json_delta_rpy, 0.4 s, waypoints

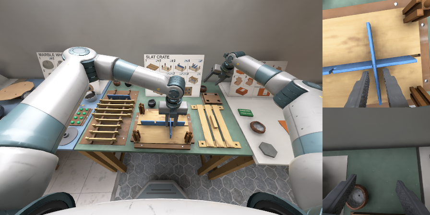R 852 -397 69, 40 12 -91, -16 -97 -19, 84. L 459 -54 68, 0 0 -100, -2 -100 0, 30. Base. Head 0 49. Camera 135 -2 584, 66 0 -75, 0 -100 0

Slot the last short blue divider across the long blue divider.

{"right": {"position": {"x": -0.2, "y": -0.1, "z": 0.6}, "rotation": {"roll": 0.3, "pitch": 0.0, "yaw": -0.4}}, "left": {"position": {"x": 26.6, "y": 35.5, "z": 68.2}, "rotation": {"roll": 0.1, "pitch": 0.0, "yaw": 8.9}}, "base": {"forward": 0.2, "left": 0.4, "turn_left": -0.1}, "head": {"pan": -0.5, "tilt": 0.0}}
